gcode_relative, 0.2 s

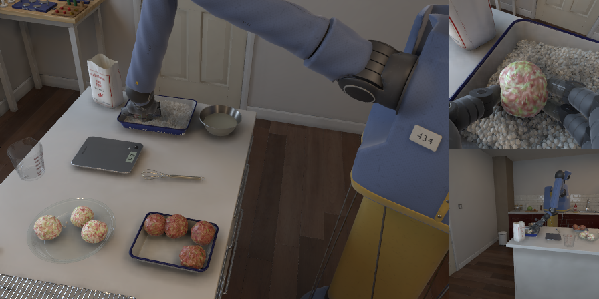R 72 -1062 942, -48 -53 -70, -73 68 -1, 51, tips 0 -37 176, 15 37 178, -15 36 178. Base. Camera 1088 -60 1890, -67 -40 -62, -55 83 6

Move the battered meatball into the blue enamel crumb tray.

G91 G1 X-4.8 Y-4.4 Z2.2 A7.0 B-7.0 C-7.3 S36.1
